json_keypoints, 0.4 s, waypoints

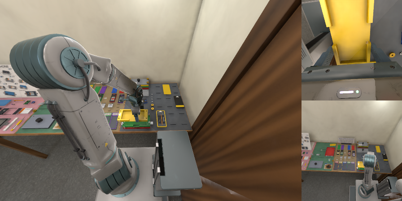R 3 -337 119, 0 0 -100, -2 -100 0, 91. Base. Head -91 47. Camera -78 70 704, -1 -68 -74, -100 2 0
{"arm": {"points": [2.4, -337.5, 239.0, 4.3, -281.8, 119.0, 1.8, -393.1, 119.0]}, "base": [0.0, 0.0, 0.000], "head": [-1.591, 0.827]}

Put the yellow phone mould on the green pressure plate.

{"arm": {"points": [2.0, -336.5, 234.9, 3.9, -285.2, 114.8, 1.7, -388.3, 115.0]}, "head": [-1.590, 0.827]}
